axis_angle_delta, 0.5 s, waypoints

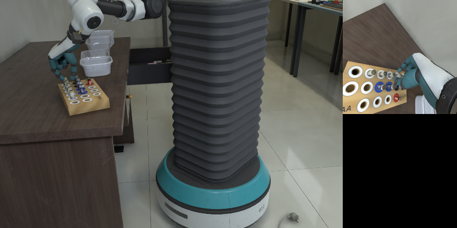R 610 -148 815, -15 -14 -98, 69 -72 0, 8, tips 16 30 124, 15 63 125, 7 44 68, -10 41 61, -22 41 55. Base. Camera 1106 797 1141, -65 -63 -42, -68 73 -3

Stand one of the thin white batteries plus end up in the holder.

position: 0.0 0.0 0.7; rotation: -0.53 0.83 -0.18 0.1; gripper: 0.9; thumb: 0.0 0.0 0.0; index: 0.0 0.1 0.0; middle: 0.0 0.0 0.4; ring: 0.0 0.0 0.3; little: 0.0 0.0 0.3
base: 0.0 0.0 0.0
